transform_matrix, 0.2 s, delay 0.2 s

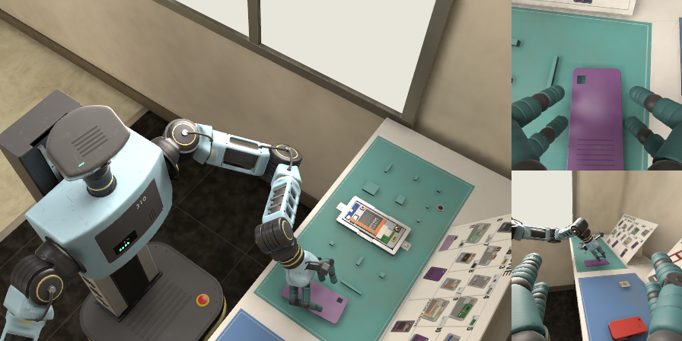R 392 -336 288, 27 96 -7, 96 -26 10, 112, tips 19 -66 131, 19 66 131, -19 66 131, -19 -66 131. L 567 151 50, 58 7 -81, 11 -99 0, 63, tips 19 40 122, 19 -39 122, -19 -39 122, -19 39 122. Base. Camera 763 -325 1290, -36 45 -82, 80 59 -3
right matrix: -0.076 0.959 0.272 0.392 0.093 -0.265 0.960 -0.336 0.993 0.099 -0.069 0.288; gripper: 0.112; thumb: 0.019 -0.066 0.131; index: 0.019 0.066 0.131; middle: -0.019 0.066 0.131; ring: -0.019 -0.066 0.131
left matrix: 0.806 0.114 0.581 0.567 0.093 -0.993 0.067 0.151 0.585 0.000 -0.811 0.050; gripper: 0.063; thumb: 0.019 0.040 0.122; index: 0.019 -0.039 0.122; middle: -0.019 -0.039 0.122; ring: -0.019 0.039 0.122
base: 0.000 0.000 0.000

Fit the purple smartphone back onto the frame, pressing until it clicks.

right matrix: -0.077 0.959 0.272 0.392 0.094 -0.265 0.960 -0.337 0.993 0.100 -0.070 0.288
left matrix: 0.806 0.113 0.581 0.568 0.092 -0.994 0.065 0.152 0.584 0.001 -0.811 0.043; ring: -0.019 0.040 0.122
